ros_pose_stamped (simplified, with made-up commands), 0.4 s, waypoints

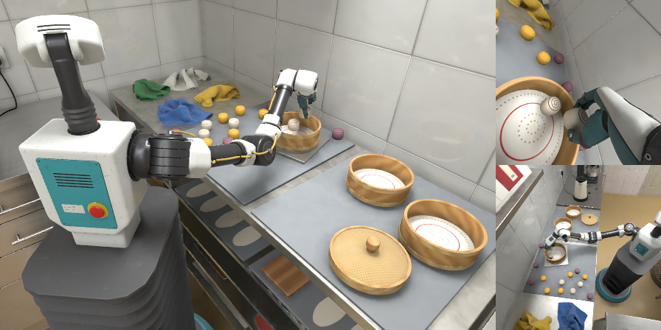R 618 -564 149, 15 -23 -96, 99 9 13, 38, tips 16 20 124, 24 73 126, 6 73 126, -10 42 59, -22 41 53. Base. Camera -636 -420 759, 81 6 -58, 8 -100 1
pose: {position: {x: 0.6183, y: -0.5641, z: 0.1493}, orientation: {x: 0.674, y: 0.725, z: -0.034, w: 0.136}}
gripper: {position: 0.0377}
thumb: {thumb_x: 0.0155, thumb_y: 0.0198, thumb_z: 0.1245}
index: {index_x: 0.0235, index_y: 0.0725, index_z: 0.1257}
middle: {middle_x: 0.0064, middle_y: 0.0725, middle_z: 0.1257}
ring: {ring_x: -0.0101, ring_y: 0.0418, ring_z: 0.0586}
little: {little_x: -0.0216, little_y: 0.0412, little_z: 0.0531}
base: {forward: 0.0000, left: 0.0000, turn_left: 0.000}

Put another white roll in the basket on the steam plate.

pose: {position: {x: 0.6128, y: -0.5816, z: 0.1389}, orientation: {x: 0.660, y: 0.738, z: -0.028, w: 0.137}}
gripper: {position: 0.0225}
thumb: {thumb_x: 0.0160, thumb_y: 0.0254, thumb_z: 0.1239}
index: {index_x: 0.0239, index_y: 0.0704, index_z: 0.1251}
middle: {middle_x: 0.0063, middle_y: 0.0706, middle_z: 0.1247}
ring: {ring_x: -0.0105, ring_y: 0.0415, ring_z: 0.0582}
little: {little_x: -0.0207, little_y: 0.0403, little_z: 0.0540}
base: {forward: -0.0001, left: 0.0000, turn_left: 0.000}
